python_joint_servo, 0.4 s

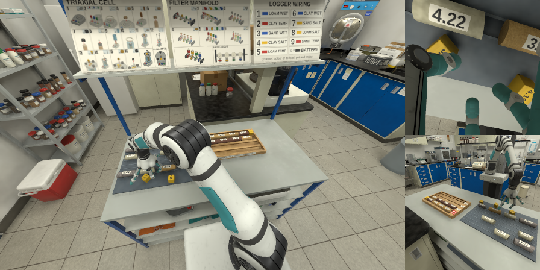R joints -40 41 87 0 52 168, 523 386 951, 0 0 -100, -62 -78 0, 53, tips 0 -34 146, 110 -35 132, 20 28 147, -20 28 147, -113 -37 129. Torso joints 711. Base. Camera 24 167 1664, 72 -14 -68, -19 -98 0
arm.servo_j([-0.698, 0.708, 1.527, 0.001, 0.903, 2.939])
arm.gripper.move(0.053)
arm.move_thumb(0.000, -0.034, 0.146)
arm.move_index(0.110, -0.035, 0.132)
arm.move_middle(0.020, 0.028, 0.147)
arm.move_ring(-0.020, 0.028, 0.147)
arm.move_little(-0.113, -0.037, 0.129)
torso.move(0.711)
base.move(0.000, 0.000, 0.000)

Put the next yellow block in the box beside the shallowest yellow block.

arm.servo_j([-0.694, 0.701, 1.536, 0.004, 0.899, 2.933])
arm.move_thumb(0.000, -0.035, 0.146)
arm.move_index(0.113, -0.036, 0.128)
arm.move_little(-0.112, -0.037, 0.130)
base.move(0.002, 0.043, 0.000)
